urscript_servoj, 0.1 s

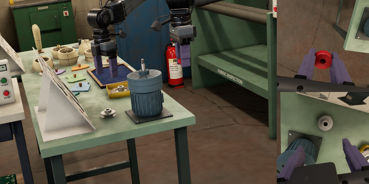R joints -4 0 -26 88 15 -84 1, 370 -92 180, -1 1 -100, 16 -99 -1, 82. L joints -22 14 -20 118 68 -95 119, 261 257 255, 1 0 -100, -29 -96 0, 32. Torso joints 712. Base. Camera 1122 1438 644, -47 -82 -31, -84 53 -11
servoj([-0.0687, -0.0028, -0.4558, 1.5359, 0.2656, -1.4742, 0.0258]) # right
rq_move(33) # right
servoj([-0.3819, 0.2446, -0.3506, 2.0548, 1.1865, -1.6625, 2.0769]) # left
rq_move(167) # left
set_torso([0.712])
set_base([0.000, 0.000, 0.0000])

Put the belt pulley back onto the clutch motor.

servoj([-0.0345, -0.0404, -0.3888, 1.3641, 0.2094, -1.3381, -0.0166]) # right
servoj([-0.3820, 0.2446, -0.3501, 2.0549, 1.1863, -1.6635, 2.0766]) # left
rq_move(255) # left
